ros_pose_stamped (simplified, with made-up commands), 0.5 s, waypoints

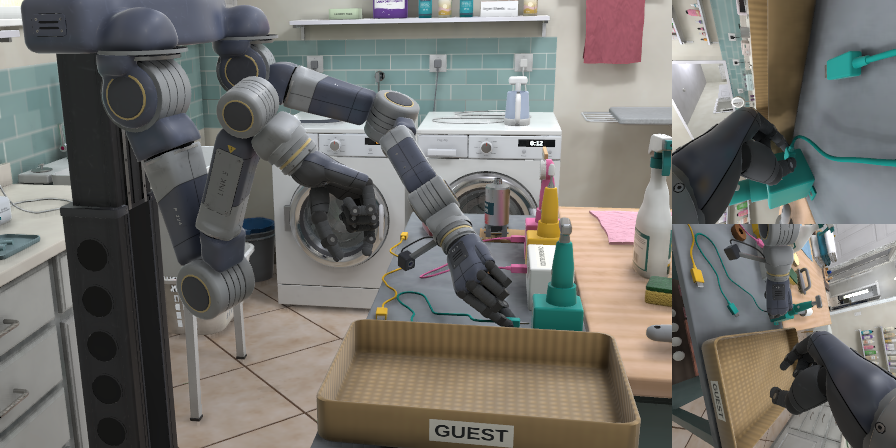R 402 -269 193, 27 -33 -90, 77 64 0, 16, tips 15 25 124, 15 69 125, 6 43 74, -10 40 66, -22 39 60. L 607 -112 44, 73 -8 -67, 9 100 -1, 3, tips 16 -34 124, 16 -58 126, 7 -45 63, -10 -43 55, -22 -42 51. Base. Camera 642 -1280 517, -24 93 -27, 97 24 -2
right_pose: {position: {x: 0.4019, y: -0.2691, z: 0.1931}, orientation: {x: 0.414, y: 0.884, z: -0.095, w: 0.197}}
right_gripper: {position: 0.0156}
right_thumb: {thumb_x: 0.0149, thumb_y: 0.0253, thumb_z: 0.1242}
right_index: {index_x: 0.0154, index_y: 0.0686, index_z: 0.1254}
right_middle: {middle_x: 0.0064, middle_y: 0.0432, middle_z: 0.0744}
right_ring: {ring_x: -0.0097, ring_y: 0.0403, ring_z: 0.0658}
right_little: {little_x: -0.0216, little_y: 0.0391, little_z: 0.0597}
left_pose: {position: {x: 0.6072, y: -0.1124, z: 0.0440}, orientation: {x: 0.040, y: 0.914, z: -0.026, w: 0.403}}
left_gripper: {position: 0.0028}
left_thumb: {thumb_x: 0.0157, thumb_y: -0.0336, thumb_z: 0.1242}
left_index: {index_x: 0.0158, index_y: -0.0578, index_z: 0.1256}
left_middle: {middle_x: 0.0069, middle_y: -0.0451, middle_z: 0.0627}
left_ring: {ring_x: -0.0099, ring_y: -0.0432, ring_z: 0.0554}
left_little: {little_x: -0.0217, little_y: -0.0421, little_z: 0.0509}
base: {forward: 0.0000, left: 0.0000, turn_left: 0.000}

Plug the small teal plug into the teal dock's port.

right_pose: {position: {x: 0.4020, y: -0.2690, z: 0.1930}, orientation: {x: 0.414, y: 0.884, z: -0.095, w: 0.197}}
right_gripper: {position: 0.0157}
right_thumb: {thumb_x: 0.0152, thumb_y: 0.0260, thumb_z: 0.1245}
right_index: {index_x: 0.0155, index_y: 0.0681, index_z: 0.1254}
right_middle: {middle_x: 0.0064, middle_y: 0.0433, middle_z: 0.0747}
right_ring: {ring_x: -0.0097, ring_y: 0.0399, ring_z: 0.0651}
right_little: {little_x: -0.0214, little_y: 0.0391, little_z: 0.0598}
left_pose: {position: {x: 0.6122, y: -0.1128, z: 0.0436}, orientation: {x: 0.014, y: 0.917, z: 0.009, w: 0.399}}
left_gripper: {position: 0.0000}
left_thumb: {thumb_x: 0.0175, thumb_y: -0.0465, thumb_z: 0.1202}
left_index: {index_x: 0.0179, index_y: -0.0455, index_z: 0.1214}
left_middle: {middle_x: 0.0069, middle_y: -0.0451, middle_z: 0.0629}
left_ring: {ring_x: -0.0101, ring_y: -0.0436, ring_z: 0.0559}
left_little: {little_x: -0.0212, little_y: -0.0421, little_z: 0.0512}
base: {forward: 0.0001, left: 0.0000, turn_left: 0.000}
